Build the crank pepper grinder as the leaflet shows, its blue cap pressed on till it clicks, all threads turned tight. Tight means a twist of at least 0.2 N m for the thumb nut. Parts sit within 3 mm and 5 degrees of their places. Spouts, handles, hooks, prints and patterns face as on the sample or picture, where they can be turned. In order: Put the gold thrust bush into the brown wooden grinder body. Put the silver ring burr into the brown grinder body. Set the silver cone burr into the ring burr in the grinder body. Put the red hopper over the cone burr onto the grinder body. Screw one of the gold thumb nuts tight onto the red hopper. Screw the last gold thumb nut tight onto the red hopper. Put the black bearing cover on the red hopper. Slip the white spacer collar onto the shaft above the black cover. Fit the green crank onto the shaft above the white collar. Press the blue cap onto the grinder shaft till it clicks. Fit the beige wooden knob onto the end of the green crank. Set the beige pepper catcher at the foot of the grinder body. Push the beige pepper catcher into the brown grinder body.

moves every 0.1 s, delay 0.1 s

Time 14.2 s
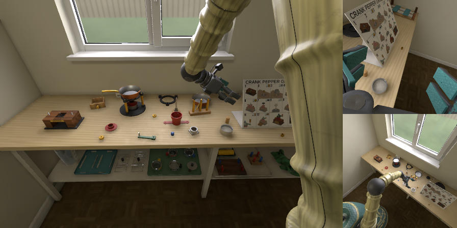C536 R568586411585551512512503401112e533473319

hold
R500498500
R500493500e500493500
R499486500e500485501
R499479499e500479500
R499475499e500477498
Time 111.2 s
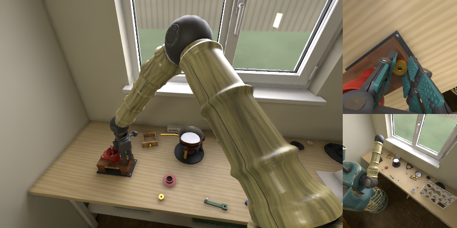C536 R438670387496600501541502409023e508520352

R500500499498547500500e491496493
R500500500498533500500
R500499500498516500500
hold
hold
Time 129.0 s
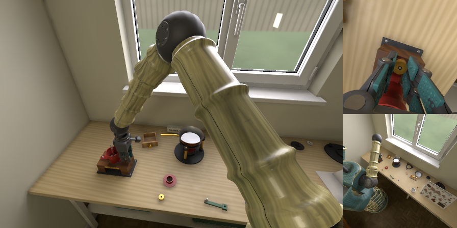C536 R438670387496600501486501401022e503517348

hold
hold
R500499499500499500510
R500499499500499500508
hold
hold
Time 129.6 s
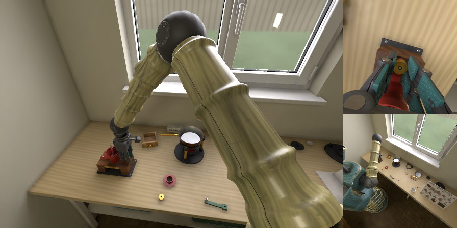C536 R438670387496600501485501401022e504517348

R500499499499500500500
hold
R500500500
hold
R500499500501489501500
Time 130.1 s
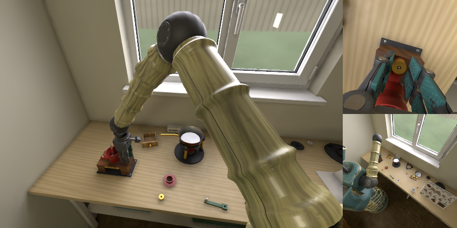C536 R438670387496600500485500401031e504517349

R500498500502466502500
R501498500503449502500
R501499501503443501500
R500500500504442500500
R499500500504442500500
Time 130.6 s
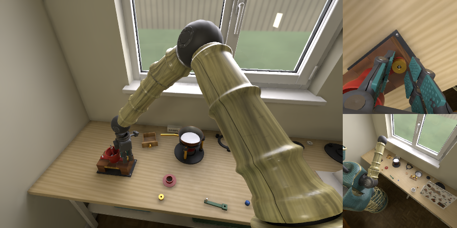C536 R438669387494600501557504418031e516522356

R499500499504442500500e526520515
R500500500504443499500
R500500500504445499500
R500500500503445499500
R500500500503445499500e519519510
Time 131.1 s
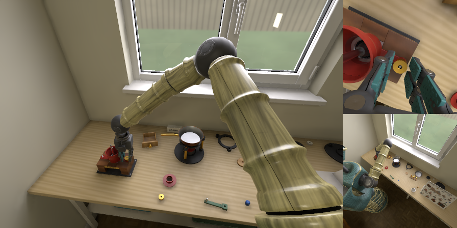C536 R438669387494600502599506511031e529533364

R500500500503446500500
R500500500503447500500
R500500499504447500500
R500500500504447499500
R499500499503447499500e508512504
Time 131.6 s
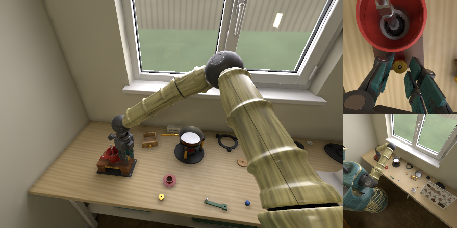C536 R438669387493600501543502590031e539543368

R499500500503447499500
R500500500504447500500
R500501500504447500500
R500500500503448499500
R500501500502449497500
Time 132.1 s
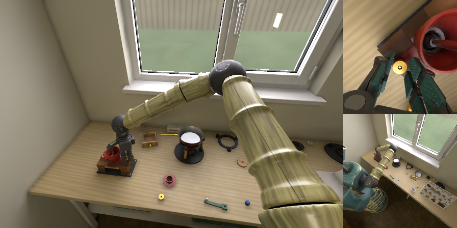C536 R438669387493600501448495586031e544550371

R499501499502454496500
R499501499501472498500
hold
R500500500500499500500
hold
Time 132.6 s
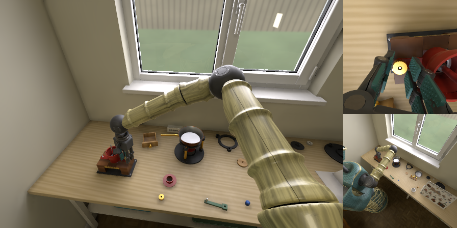C536 R438670387496600500412497547031e544555372

R499500500500500500482
hold
hold
hold
R500499499500505500500e495491498
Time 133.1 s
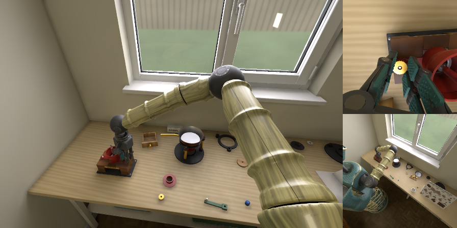C536 R438670387497600500412497547022e544555372

R500499499500525500500e490483496
R500499499499544500500
R500499499498552501500
R500499499498553501500e490484495
R500499499498553501500
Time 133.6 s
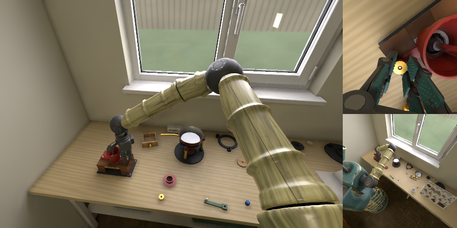C536 R438670387496600501458498591022e540549370

R500499499498553500500
R499499499497553500500
R500499499497553501500
R500499499498546501500e488485494
R500499499498536500500
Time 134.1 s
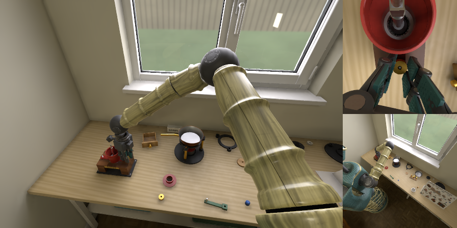C536 R438670387496600501552501586022e534540367

R500499499498530500500
R500499499498528500500
R500499499498528501500
R500499499498528501500
R500500500500499500500
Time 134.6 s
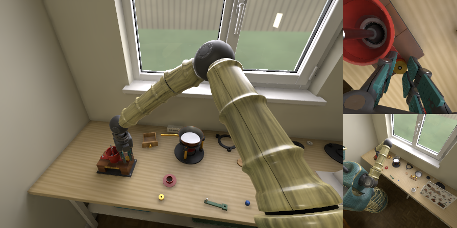C536 R438670387497600501589502545022e529535364

hold
hold
hold
hold
R500500500500503500500
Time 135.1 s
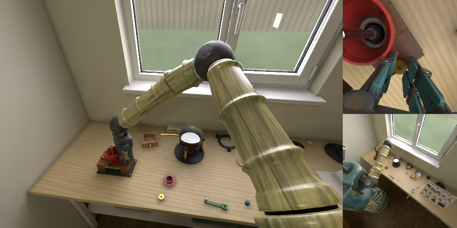C536 R438670387497600501587502550022e529535365

R500500500500507500500
R500500500500507500500
hold
hold
R500500500500502500510
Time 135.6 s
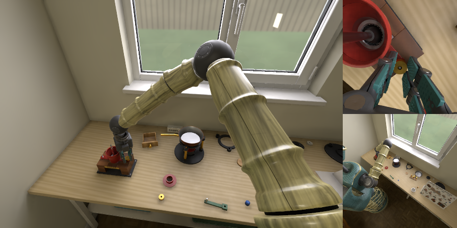C536 R438670387497600501590502544022e528535364

R500500500500502500509
hold
hold
R500498499
R501490499
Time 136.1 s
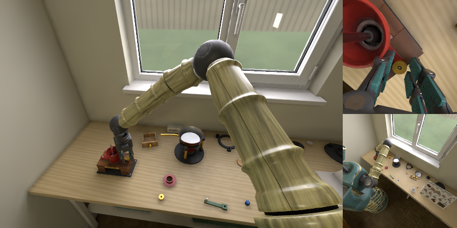C536 R438670387497600501590502543031e528534364

R502479499
R504468499
R508462497500498500500e517475492
R518461488500493500500e525471491
R530467478499488499540e534472491
